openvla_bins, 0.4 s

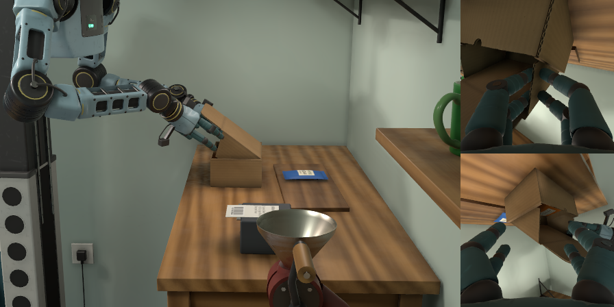R -72 -48 1665, 52 42 74, -68 -32 66, 84, tips 18 -50 131, 19 50 131, -19 49 132, -19 -50 131. L -12 -70 1919, 73 52 -44, 49 5 87, 2, tips 19 10 131, 19 -8 132, -19 -10 132, -19 8 131. Base. Camera 524, 0 -97 -25

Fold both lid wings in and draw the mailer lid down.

114 100 120 64 67 136 194 128 128 128 128 128 128 128 128 128 128 128 128 128 128 128 128 128 128 0 128 128 128 128 127 128 128 128 128 128 128 128 128 128 128
